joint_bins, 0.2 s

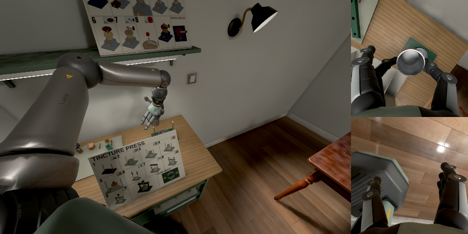R joints -22 19 -29 43 5 -15 148, 67 -351 461, 9 -12 -99, -43 -90 7, 126, tips 0 -75 145, 23 74 147, 0 74 147, -23 74 147. L joints 112 34 -126 85 -77 4 -64, 619 354 1081, 11 30 -95, 94 -35 0, 51, tips 0 38 145, 23 -79 145, 0 -31 146, -23 -89 140. Torso joints 849. Base. Head 20 41. Camera 133 29 1584, 71 26 -65, 35 -94 0

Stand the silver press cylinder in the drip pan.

128 128 128 128 128 128 128 255 128 128 128 128 128 128 128 128 128 128 128 128 113 115 131 103 133 137 134 74 128 128 128 128 128 128 128 128 128 128 128 128 128 128 128 128 128 128
